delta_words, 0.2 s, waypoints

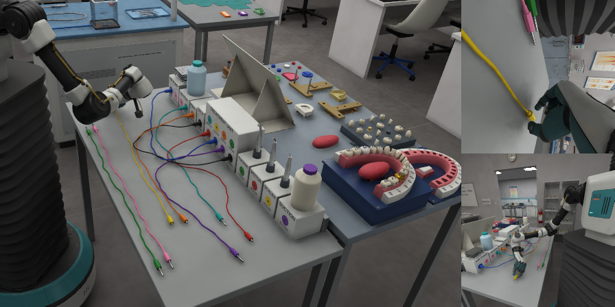R -410 1000 1739, -20 71 68, -96 0 -28, 13, tips 15 27 125, 15 66 126, 7 43 74, -10 40 66, -21 39 59. Base. Camera 1022, 5 57 82, 100 -9 0

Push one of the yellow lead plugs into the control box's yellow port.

R down 12 ccw 1t500500500i500500500m500500500r500500500l501500500 B500500500
